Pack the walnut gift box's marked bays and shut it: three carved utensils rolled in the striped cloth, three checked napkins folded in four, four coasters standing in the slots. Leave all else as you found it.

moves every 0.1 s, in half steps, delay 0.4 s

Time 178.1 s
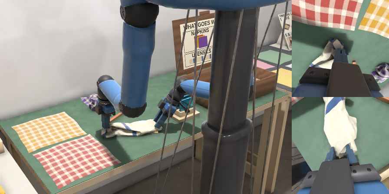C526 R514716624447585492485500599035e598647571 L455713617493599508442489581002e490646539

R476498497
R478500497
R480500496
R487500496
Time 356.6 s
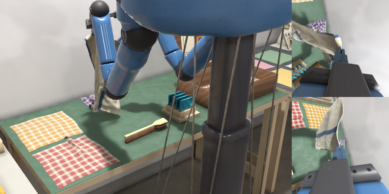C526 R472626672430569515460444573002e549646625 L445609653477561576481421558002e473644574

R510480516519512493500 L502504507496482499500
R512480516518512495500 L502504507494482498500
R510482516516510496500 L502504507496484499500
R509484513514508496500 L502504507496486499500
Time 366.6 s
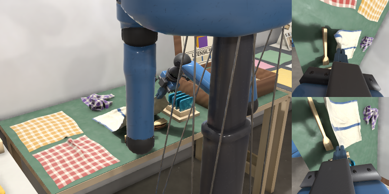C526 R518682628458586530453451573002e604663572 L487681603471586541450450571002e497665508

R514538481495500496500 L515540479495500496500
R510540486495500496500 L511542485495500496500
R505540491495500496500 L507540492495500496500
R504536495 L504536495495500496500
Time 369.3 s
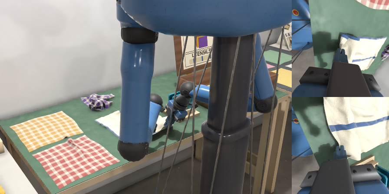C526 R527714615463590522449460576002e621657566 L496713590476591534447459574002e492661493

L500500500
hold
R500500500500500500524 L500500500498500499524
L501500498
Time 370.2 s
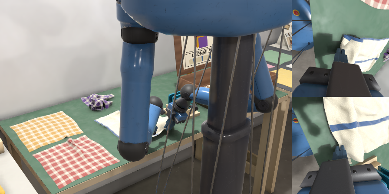C526 R528716615463590523450460576010e621657566 L496716589476591533447459574009e491661492

R503498497 L504498495
R503498497 L503498497
R503494497 L503496499
R501490498 L501490498
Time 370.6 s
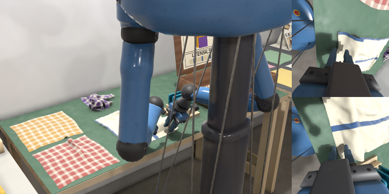C526 R529715613463590522449460576026e622656566 L497715588476591533447459574026e491661492

R501482498 L501480498
R503474497 L503472497
R504466495 L503466497
R504460495 L504462495
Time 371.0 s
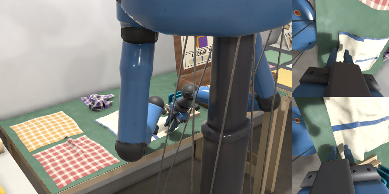C526 R529714613463590522449460576026e624656566 L498714587476591533447459574026e490660491

R503462497 L504464495
R503468497 L503468497
R501478498 L503476499
R500486500 L500486500
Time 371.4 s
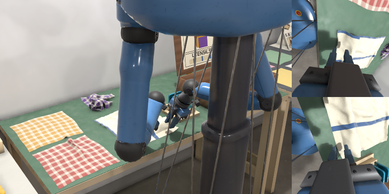C526 R530708612463590523450460576026e625655566 L498708587476591533447459574026e489660491

R500494500 L500494500
hold
hold
L500498500499504502500
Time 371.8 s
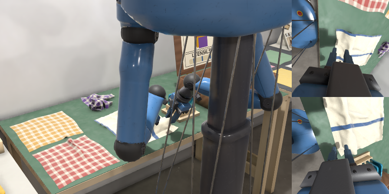C526 R530702611463590522449460576026e625655566 L499701586476591533447459574026e489660491

L499498502497508503500
L497498501494516505500
R500498500 L496498501494522506500
L495498503491528508500
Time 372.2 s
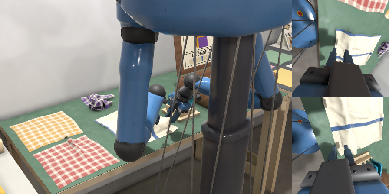C526 R530701611463590522449460576026e625655566 L499701586476591533448459575026e489660491

L495496503491532510500
L495496503491534510500
L495496503489534509500
L495496503489534509500
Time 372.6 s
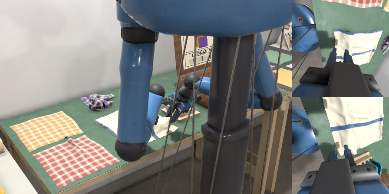C526 R530701611463590522449460576026e625655566 L498701586477592533460460583026e490660491

L495496503491534510500
L495496503491534510500
L495496503491534510500
L494496505491532510500
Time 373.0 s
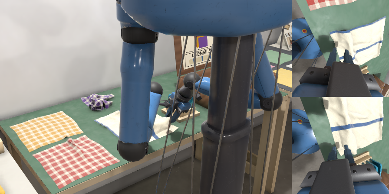C526 R530701611463590522449460576026e625655566 L497700587479593531486465593026e491661492

L494498505491532510500
L495498503491534510500
L495496503489534509500
R498500499 L495496503489534509500
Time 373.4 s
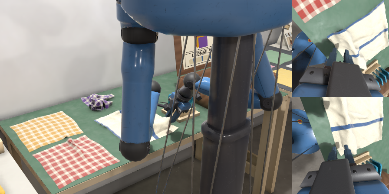C526 R530701611463590522449460576026e625655566 L496699588480593530513472595026e493661493

R496502501501500498500 L494498505491534510500
R491502501499500496500 L492500504491534508500
R489502501497500495503 L492502504491534508500
R487504502497500495500 L492502506491534508500
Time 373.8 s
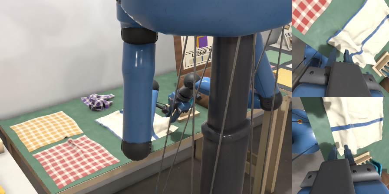C526 R530701611463590522450460576026e625655566 L495698588481594528539481590026e494662495

R484506504497500495500 L492500506492534506500
R484506504498498493500 L494500505492534506500
R485504502498498493500 L494500505491536508500
R485504502496500492500 L492502504489536507500
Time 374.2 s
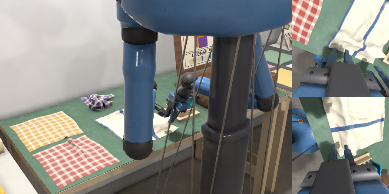C526 R528702612465591522448462577026e623657568 L493699589482595527563490577026e496662496

R484504504495500494503 L492502504490534505500
R484504504497500495500 L492500504492534506500
R484506504498500493500 L492500504491534508500
R484506504498498493500 L492502504491534508500
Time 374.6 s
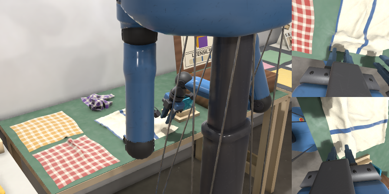C526 R525703612470593520446466577029e617660571 L492699590484595525582499558026e497663498

R484504504497498495500 L492502506492534506500
R485504502495500494500 L494502506492534506500
R484504504496500492503 L494502505491534508503
R484506504498500493500 L494506506490536505500
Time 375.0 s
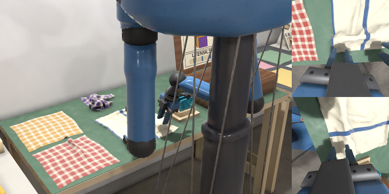C526 R521704613474595517444471578032e611662574 L490699591485596522594506534026e498664501

R484504504498500493504 L493510508491536501505
R485504502498498493500 L493512508493534502500
R485504502497498495506 L494512506493534502500
R484504504497500495500 L494510506493536502500
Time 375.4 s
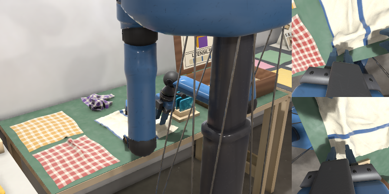C526 R518705614479597515443475578032e604664576 L489700593486597520599512507026e499664504

R484504504496500492500 L493510508491536501504
R484504504496500492500 L495512509491536501500
R484506504497498495500 L493512508493536502503
R485506502497498495500 L494512506493534502500
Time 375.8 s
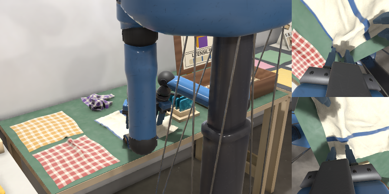C526 R514706614483598513441479578034e598665579 L487703594490598517597513480031e499665507

R485504502498500493503 L494512506493534502500
R484502504498500493500 L494512506491536501500
R484504504497500495500 L494512506491536503504
R487504502497500495500 L494510506493532502500
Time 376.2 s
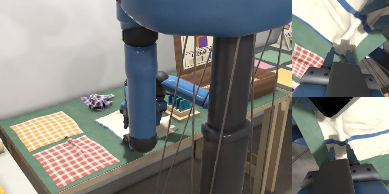C526 R511708615488599510440484578038e592666581 L486705596493599513587513453038e500665511

R489504503497500495500 L496508507496526501500
R493502502 L496504505497518501500
R496500501499498497500 L497502501497510501500
R498500499 L500502500497504501500
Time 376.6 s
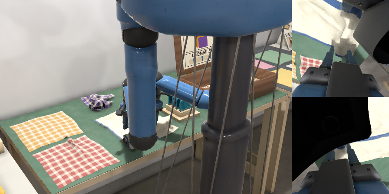C526 R507709616492599508439489578041e586666583 L485708598494599509571510430042e499666515

R500500500500500500500 L500500500500502500500
hold
hold
R500502500 L500502500
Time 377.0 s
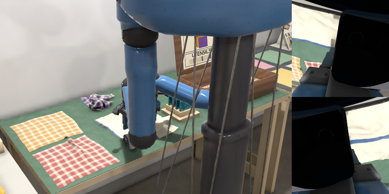C526 R506709616495600507438491578041e583666585 L484709599495600507562509422042e499666517

R500504500 L500506500
R500510500498500499500 L500510500498500499500
R501514498 L501514498
R500518500499500497500 L501518498497500497500
R501520498497500497500 L501520498
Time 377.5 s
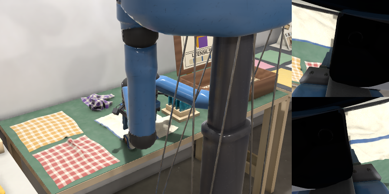C526 R506709616495600507438491578041e583666585 L484709599495600507562509422042e499666517

R500520500 L500520500499500497500
R500520500497500497500 L500520500497500497500
R501522498 L500520500
R500520500496500499500 L500522500496500499497
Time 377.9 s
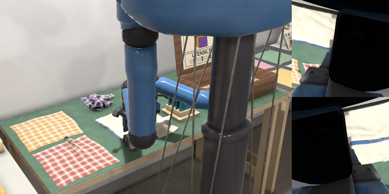C526 R506712616496600506438493578041e582666585 L484713598496600505562507422042e499666517

R500518500 L501520498496500499496
R500516500499500497500 L502514501499500497508
R501512498 L500510500
R500506500 L500506500
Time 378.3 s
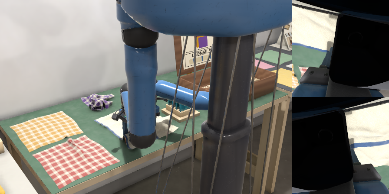C526 R506717616498600504438496578041e581666585 L484717598498600503562504422042e499666518

hold
hold
hold
hold
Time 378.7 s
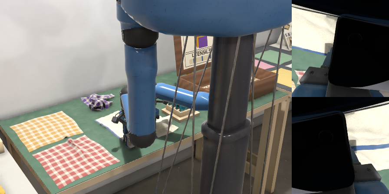C526 R506721616499600502438498578041e581666585 L484721598499600502562502421038e499666519

hold
R501500498500500500493 L500500500500500500493
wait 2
R500500500500500500493 L500500500500500500504
L500500500500500500493
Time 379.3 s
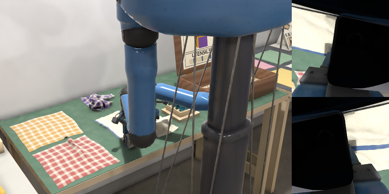C526 R506721616499600502438498578041e581666585 L484721598499600502562502421040e499666519

R500500500500500500493
hold
R502502501500500500493 L501500498500500500504
L500500500500500500493
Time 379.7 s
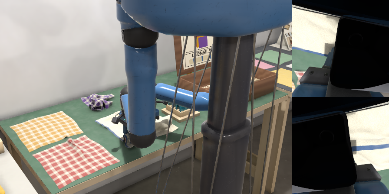C526 R506721616499600502438498578027e581666585 L484721598499600502562502421033e499666519

hold
hold
R500502500500500500493 L500500500500500500504
R500502500500500500504 L500500500500500500504
